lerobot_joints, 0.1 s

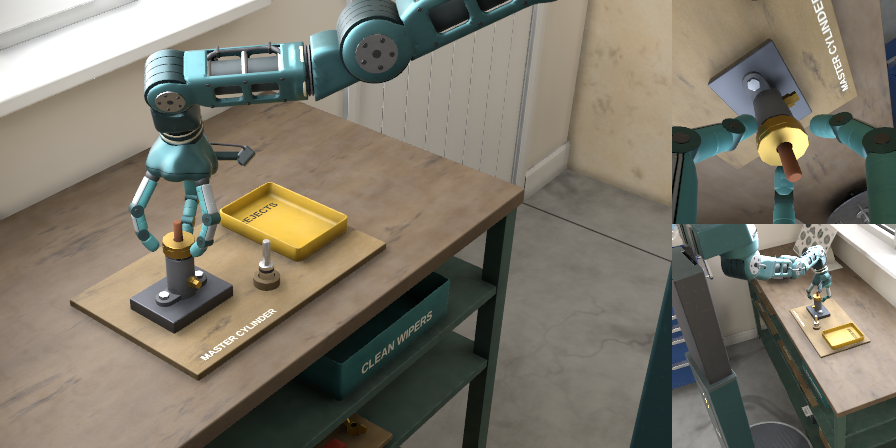R joints -29 54 31 -23 -90 -76, 569 267 120, -7 28 -96, -27 92 29, 54, tips 0 -35 152, 30 17 152, -31 18 152. Torso joints 756. Base. Camera -173 1355 979, 35 -77 -54, -90 -43 2
{"j1.pos": -28.7, "j2.pos": 54.3, "j3.pos": 30.5, "j4.pos": -22.5, "j5.pos": -89.8, "j6.pos": -76.2, "grip.pos": 36, "thumb_x.pos": 0.0, "thumb_y.pos": -35.4, "thumb_z.pos": 152.1, "index_x.pos": 30.2, "index_y.pos": 17.4, "index_z.pos": 152.1, "middle_x.pos": -30.6, "middle_y.pos": 17.7, "middle_z.pos": 152.1, "t1.pos": 755.7, "forward.pos": 0.0, "left.pos": 0.0, "turn_left.pos": 0.0}

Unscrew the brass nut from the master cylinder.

{"j1.pos": -28.8, "j2.pos": 55.7, "j3.pos": 27.6, "j4.pos": -17.3, "j5.pos": -99.0, "j6.pos": -48.1, "grip.pos": 37, "thumb_x.pos": 0.0, "thumb_y.pos": -35.8, "thumb_z.pos": 152.9, "index_x.pos": 30.7, "index_y.pos": 18.1, "index_z.pos": 152.9, "middle_x.pos": -31.0, "middle_y.pos": 17.8, "middle_z.pos": 152.0, "t1.pos": 755.6, "forward.pos": 0.0, "left.pos": 0.0, "turn_left.pos": 0.0}
